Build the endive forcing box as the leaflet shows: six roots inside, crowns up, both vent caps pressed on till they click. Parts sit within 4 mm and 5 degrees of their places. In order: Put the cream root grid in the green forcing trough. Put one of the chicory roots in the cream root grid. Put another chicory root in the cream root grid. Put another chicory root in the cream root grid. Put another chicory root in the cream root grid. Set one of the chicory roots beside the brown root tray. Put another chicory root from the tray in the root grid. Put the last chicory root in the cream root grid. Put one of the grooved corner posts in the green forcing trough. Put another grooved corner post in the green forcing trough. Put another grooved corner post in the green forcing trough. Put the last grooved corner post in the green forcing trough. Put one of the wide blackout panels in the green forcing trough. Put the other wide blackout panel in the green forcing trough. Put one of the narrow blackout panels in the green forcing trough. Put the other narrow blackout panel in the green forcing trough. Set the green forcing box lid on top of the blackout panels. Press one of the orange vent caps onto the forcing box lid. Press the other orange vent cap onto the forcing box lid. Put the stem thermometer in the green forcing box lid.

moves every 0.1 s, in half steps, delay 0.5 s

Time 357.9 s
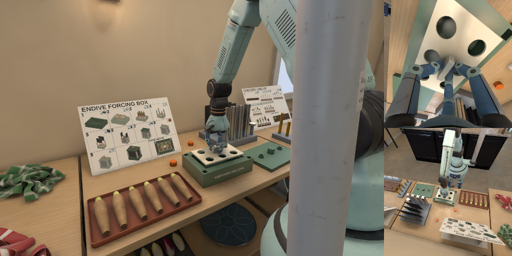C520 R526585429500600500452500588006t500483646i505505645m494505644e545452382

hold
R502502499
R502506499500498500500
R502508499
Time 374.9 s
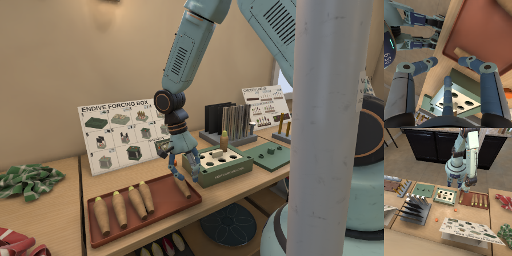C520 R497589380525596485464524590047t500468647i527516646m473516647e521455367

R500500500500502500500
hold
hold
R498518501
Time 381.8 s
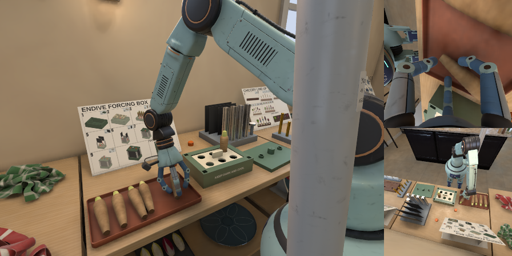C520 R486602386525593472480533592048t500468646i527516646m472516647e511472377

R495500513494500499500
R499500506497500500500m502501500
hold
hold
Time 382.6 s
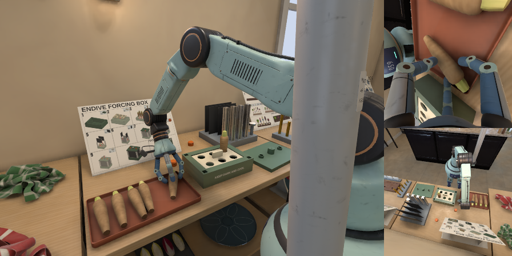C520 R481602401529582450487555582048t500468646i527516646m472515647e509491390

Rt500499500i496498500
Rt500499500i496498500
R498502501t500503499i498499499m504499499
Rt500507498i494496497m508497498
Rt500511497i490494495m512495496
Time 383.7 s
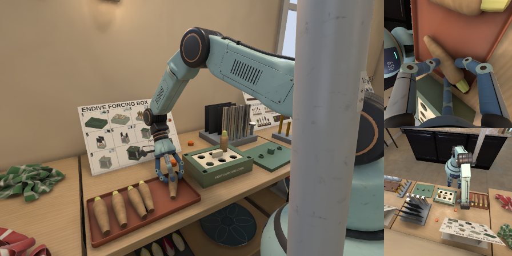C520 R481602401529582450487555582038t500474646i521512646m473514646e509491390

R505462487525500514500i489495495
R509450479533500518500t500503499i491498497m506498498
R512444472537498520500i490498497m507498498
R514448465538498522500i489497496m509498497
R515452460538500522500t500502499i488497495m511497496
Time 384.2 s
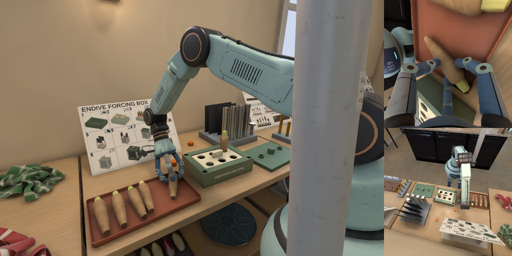C520 R481602401528583451487554583036t500476646i521511646m474514646e509489390

R516456457536500519500i487497495m512497496
R516446457526500516500i487498495
R515434460517502510500m512498496
R515430470511508505500
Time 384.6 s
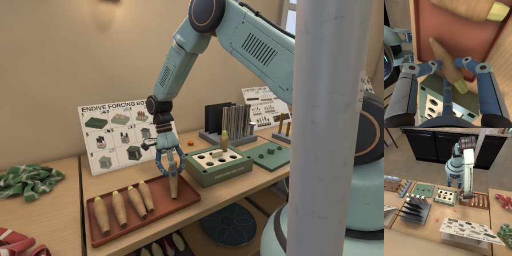C520 R483591396515596475480527594033t500479645i521511646m474513646e519462375

R518430484511516502500i488499495
R532432514517530500500i488499496
R546438543524542500500
R555452566529546499500t500501500
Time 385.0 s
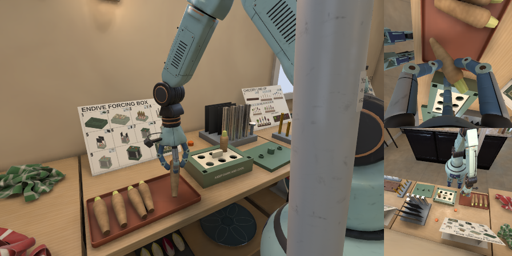C520 R485582388502600497478503597032t500479645i521511646m475513646e528449364

R557468580531548495500i487499495
R555480586530548491500m512497496
R551486589529548489500i487500495
R552492590528546487500t501500500m513498496
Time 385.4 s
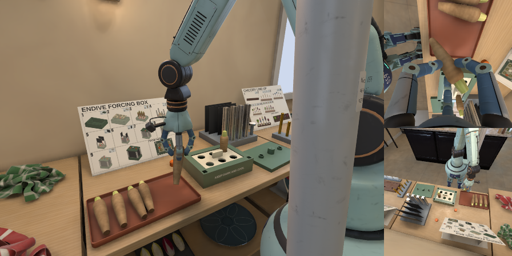C520 R490567386499600508491492599032t500480645i521511646m475514646e541440353

R552496590530546486500
R550510590527548483500
R547522587525548480500i488500496m512498496
R536534568520540480500
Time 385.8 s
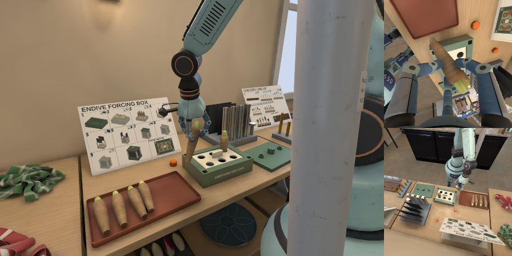C520 R504558405510595530529468590032t500480645i521511646m475514646e547438352

R525542546517532486500m513498496
R514534522510520490500i487499495
R506522508505510494500
R501510502t501499500i487500496
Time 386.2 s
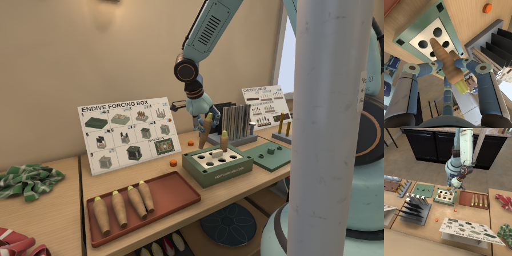C520 R514558423529587540551451570033t500480645i521512646m475514646e542441359

Rm512498496
hold
Rt500504499i491495496m509495497
R499502498500500497500
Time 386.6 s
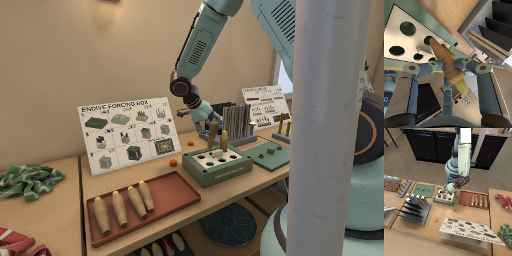C520 R521565433549578540560437550033t500480645i521512646m475514646e531451371

R496504498497500492500
R493510500494502485500i490497496
R493520500492502479500m510497497
R492532499491500477500i489498496
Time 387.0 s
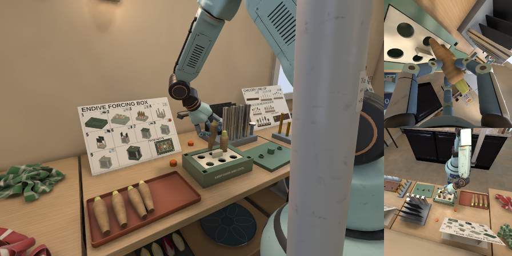C520 R521566434549577540560437549033t500479645i521512646m475514646e531451371

R493546497494500485500
R497554500
R500552500
R502544499500500500500
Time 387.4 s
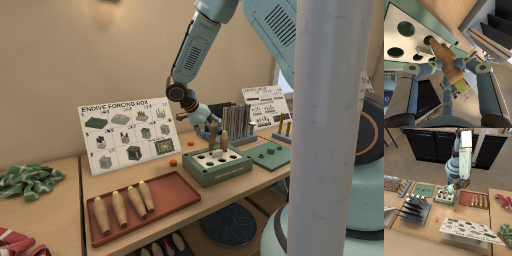C520 R520568433556574537555433550032t500480645i521510646m475513646e526456374

R500530500i489498496
R500518500
R500508500
Ri489498496
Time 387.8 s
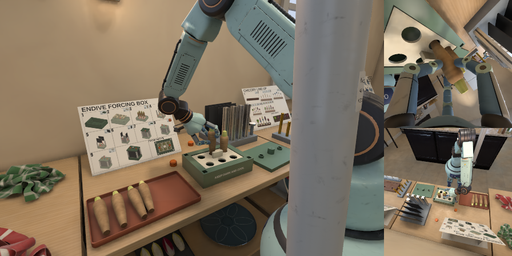C520 R519578433563570534549430553032t500480645i521510646m475513646e519465379

Rm511497496
hold
Rt500502499i492498497m508498497
Rt500500499i497499499m503499499
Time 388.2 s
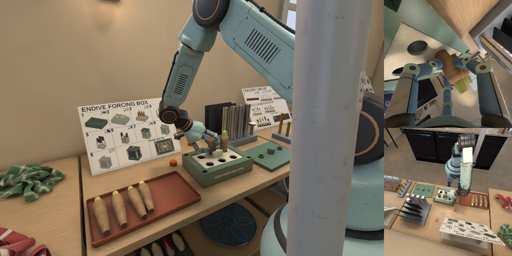C520 R519584433563570534549430553032t500480645i521511646m475513646e517468381

Rt500499500i501500500m499500500
Rt500496500i503501500m497501500
Rt500495501i504502500m496502500
hold
Rt500496500i502502500
Rt500495501i502502501m502500501
R500498500t500493501i503503500m501500500
R495484496t500494501
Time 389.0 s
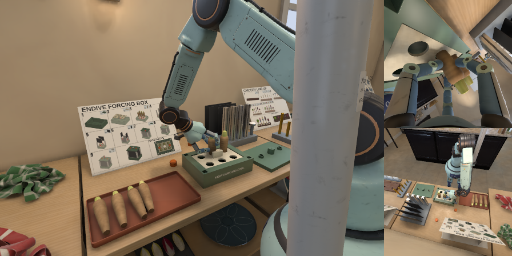C520 R519584433563570534549430553037t500478645i523512646m472514646e517468381

R487468492t500497501i501501500m501500500
R481450487500496503500
R472440478495490506500
R460446457489480513500
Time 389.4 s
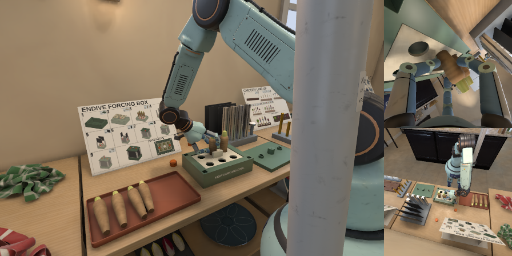C520 R519584433563570534549430553043t500474645i526514646m470516646e517468381

R447462440484470519500t500499500
R441478424481466521500
R439494418480464520500
R441504417477464519500
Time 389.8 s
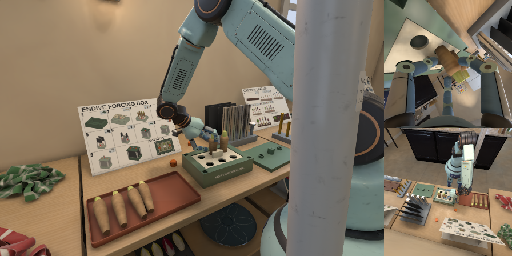C520 R516575431561571535549432554048t500468647i528516646m472516646e520461375

R441510417476466517500
R442514419474466516500
R442518419474464516500
R443518418473466514500
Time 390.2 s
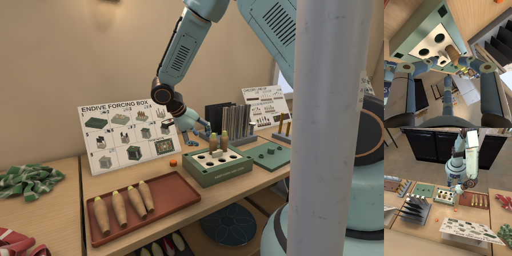C520 R504569417542582538542445572048t500468647i527516646m472516646e526450363

R442518419471466511500
R442518419470464509500
R442518419470464507500
R440520420472466505500
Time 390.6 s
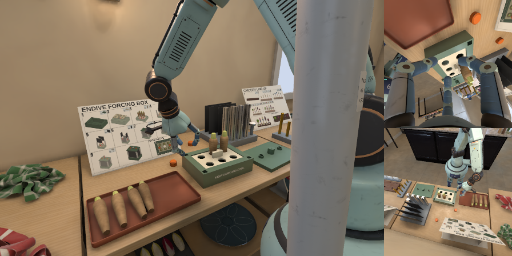C520 R492570401524591533529461588048t500468647i527516646m472516646e528447358

R440522420471466504500
R440526423470466502500
R440532423470466499500
R439540425470466497500
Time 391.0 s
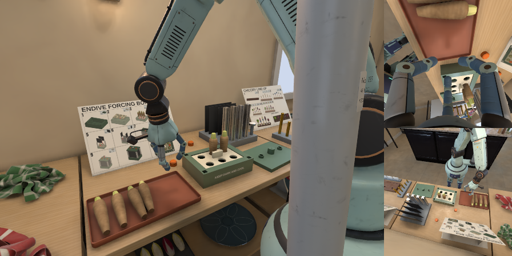C520 R478575380508598516503484599048t500468647i527516646m472516646e525447354

R443548435470468497500
R453552452475472496500
R470548475480478497500
R485536489487486499500
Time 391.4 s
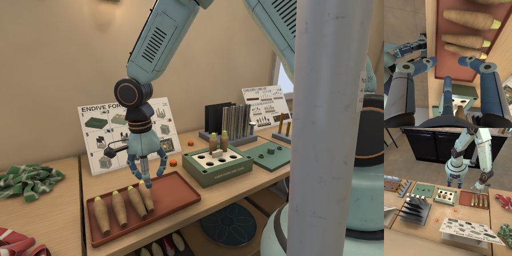C520 R465580362505600497477504597048t500468647i527516646m472516646e516453352

R493520497494494499500
R498510501497498500500
hold
hold
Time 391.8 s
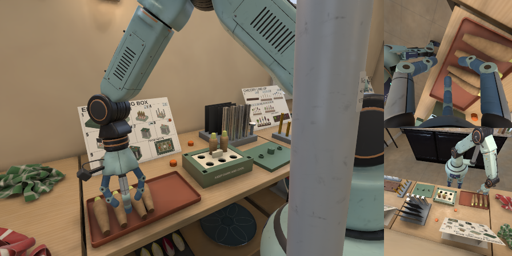C520 R454589349512597480456523587048t500468647i527516646m472516646e503465353

hold
R499512506
R498526514
R494540519500498500500
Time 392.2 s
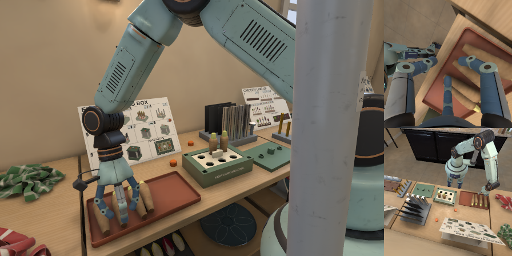C520 R453593348513596477452527584048t500468647i527516646m472516646e501468354

R491544521499498498500
R482530530492500496500
R474512543488500494500
R469504549484500492500i501501500
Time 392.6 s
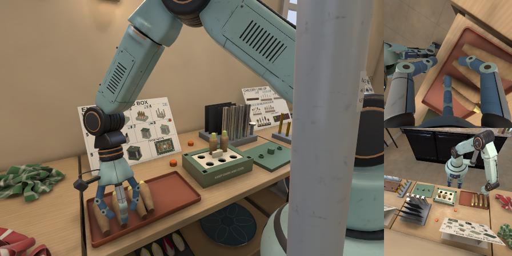C520 R453595349513596477452527584048t500468647i527516646m472516646e499470355

R467502550483500490500
R469502549480500490500m499502501
R474502546477500489500i501501501
R480502537480502490500
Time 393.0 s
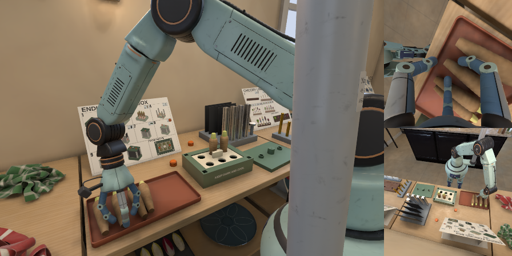C520 R450602355516595473453531582047t500468647i527515646m473515646e495479360

R486502525487502492500
R492502516492500496500i499500500
R496500508m499501500
hold
